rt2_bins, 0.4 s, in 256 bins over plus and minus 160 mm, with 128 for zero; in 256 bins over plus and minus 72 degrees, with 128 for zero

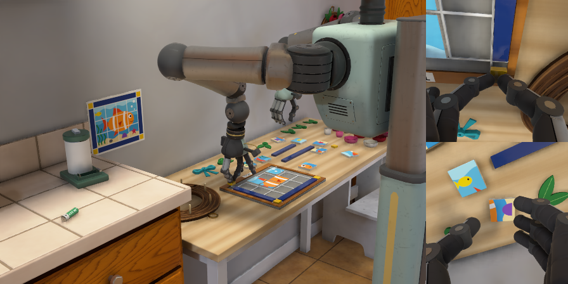R 654 -361 825, 1 1 -100, 15 99 1, 39, tips 0 -29 145, 23 27 146, 0 27 146, -23 27 146. L 447 142 768, 11 1 -99, -13 99 0, 2, tips 0 10 145, 23 -89 140, 0 -10 147, -23 -78 145. Base. Camera -686 1192 1410, 72 -62 -32, -66 -75 -3

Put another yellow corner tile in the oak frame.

0 128 128 128 128 128 128 177 128 128 128 128 128 128 128 128 128 128 128 128 129 128 128 128 128 128 255 128 128 128 128 128 128 128 128 128 128 128 128 128 128 128
